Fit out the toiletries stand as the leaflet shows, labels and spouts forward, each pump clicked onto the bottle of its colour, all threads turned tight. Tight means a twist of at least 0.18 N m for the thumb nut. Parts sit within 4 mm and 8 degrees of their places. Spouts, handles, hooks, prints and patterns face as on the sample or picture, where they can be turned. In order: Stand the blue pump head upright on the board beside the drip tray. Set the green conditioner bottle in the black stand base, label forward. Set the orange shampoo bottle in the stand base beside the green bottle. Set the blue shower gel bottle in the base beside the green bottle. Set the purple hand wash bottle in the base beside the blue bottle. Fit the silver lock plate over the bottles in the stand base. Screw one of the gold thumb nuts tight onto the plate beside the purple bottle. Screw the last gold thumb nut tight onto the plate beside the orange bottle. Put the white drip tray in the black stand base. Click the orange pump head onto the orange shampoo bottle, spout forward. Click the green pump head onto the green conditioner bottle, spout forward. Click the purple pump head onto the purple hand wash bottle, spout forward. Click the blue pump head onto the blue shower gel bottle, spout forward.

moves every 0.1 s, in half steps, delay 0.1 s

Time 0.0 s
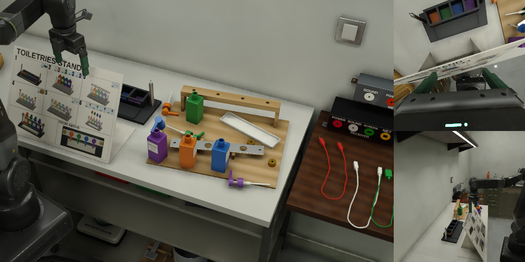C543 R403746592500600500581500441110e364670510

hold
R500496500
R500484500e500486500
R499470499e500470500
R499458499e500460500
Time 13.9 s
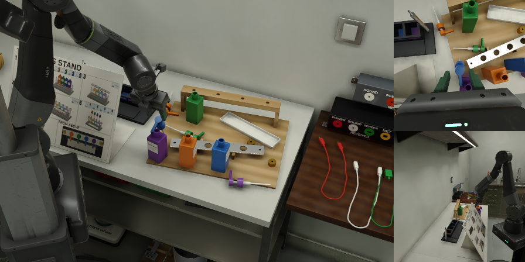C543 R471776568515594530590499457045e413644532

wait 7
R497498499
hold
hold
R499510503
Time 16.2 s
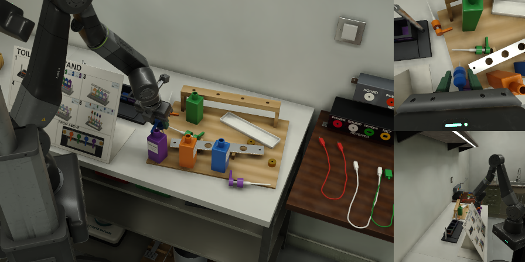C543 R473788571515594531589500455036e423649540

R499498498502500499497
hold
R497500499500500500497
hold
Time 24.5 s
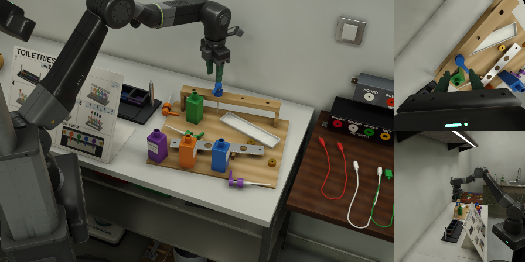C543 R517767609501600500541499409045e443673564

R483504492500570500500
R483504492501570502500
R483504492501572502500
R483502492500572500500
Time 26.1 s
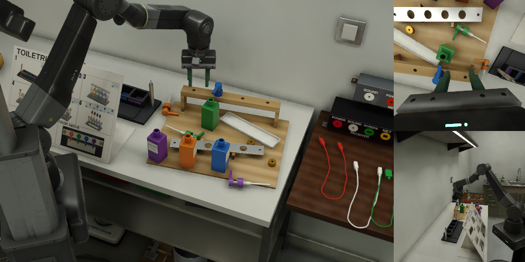C543 R504772604501600500401501514045e436666561

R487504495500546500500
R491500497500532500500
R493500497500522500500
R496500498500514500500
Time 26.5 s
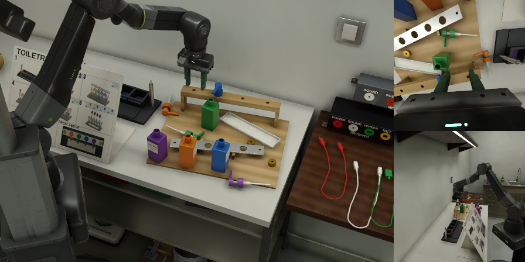C543 R502773603501600500410501544045e435665560

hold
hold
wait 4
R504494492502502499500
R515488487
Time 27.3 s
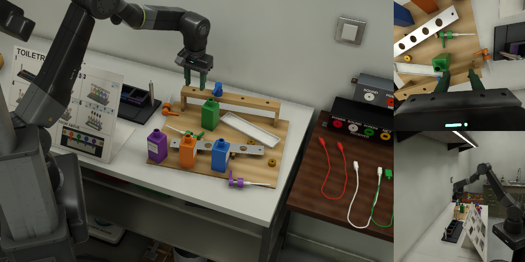C543 R502773603501600500412501548045e435665560

R534478475501502502500
R547474466501504502500
R548488464
R542504469500504500500
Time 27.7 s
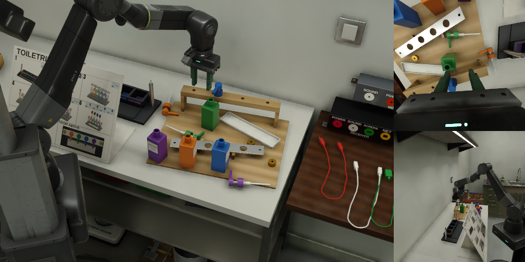C543 R510769598500600501414500550045e439666557

R525516483
R508520494
R499516498
hold
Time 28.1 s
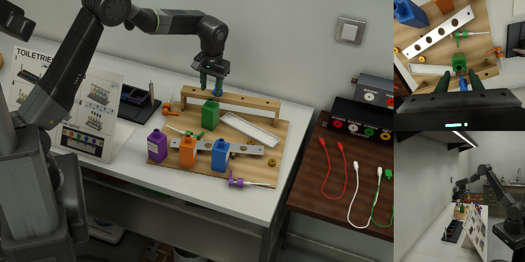C543 R515772595500600501414500551045e443669557

R499500498
hold
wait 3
R497508499500500500497
R497520499500500500496
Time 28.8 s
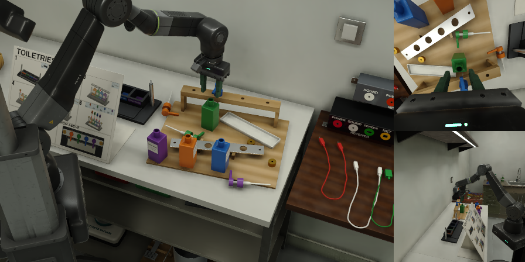C543 R515773595500600500414500551045e443669557

R497534499
R499542498
R499538498500500500497
R499526498
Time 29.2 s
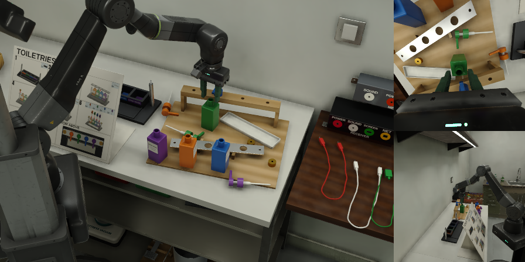C543 R515781595500600500414500551038e445672559

R497514499500500500497
R497506499
R499502498500500500497
hold
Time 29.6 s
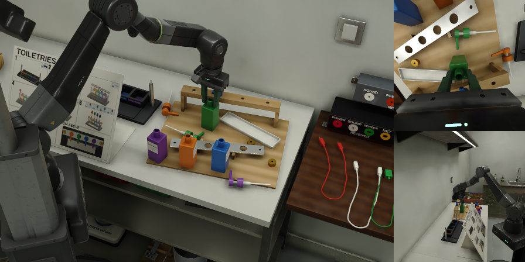C543 R515784595500600500414500551032e446673560

R499498498500500500497
hold
R497498499500500500497
hold
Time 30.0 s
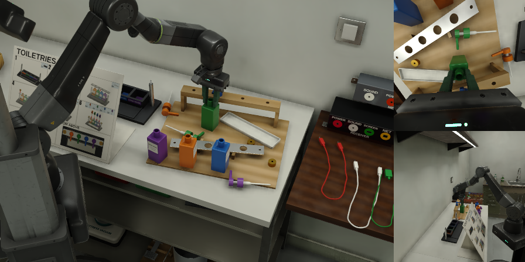C543 R515784595499600500414500551026e446673560

R499498498500500500497
R499498498
R499498498502500499497
R499498498501500497500
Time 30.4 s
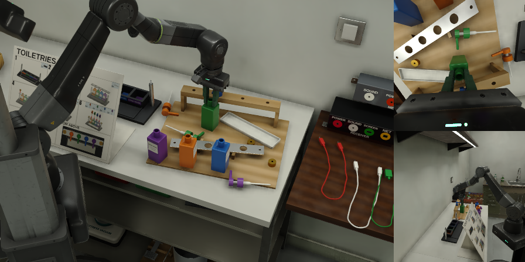C543 R515784595499600500414499551021e446673560

hold
hold
R495496493
R491486487
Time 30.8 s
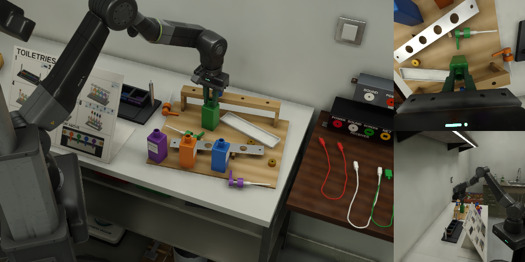C543 R515784594500600500414500551021e446673559

R491458487
R493430493
R483408500500494500500
R469402504500482500500
